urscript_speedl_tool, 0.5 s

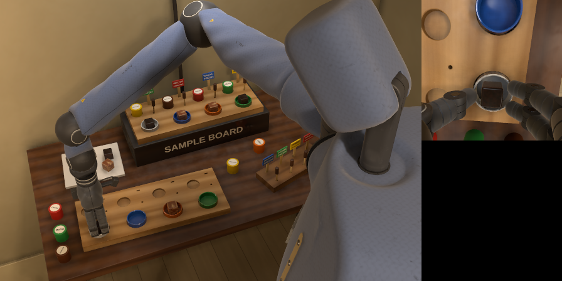R -383 1238 1044, -1 100 0, 31 0 -95, 39, tips 0 -31 177, 15 30 178, -15 30 178. Base. Camera 1298, -2 66 75, 100 4 0

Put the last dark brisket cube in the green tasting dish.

speedl(in_tool([0.010, -0.039, -0.060, 0.00, 0.02, 0.29]), a=5)
rq_move(181)
set_thumb([0.000, -0.006, 0.000])
set_index([0.000, 0.005, 0.000])
set_middle([0.000, 0.005, 0.000])
set_base([0.000, 0.000, 0.000])
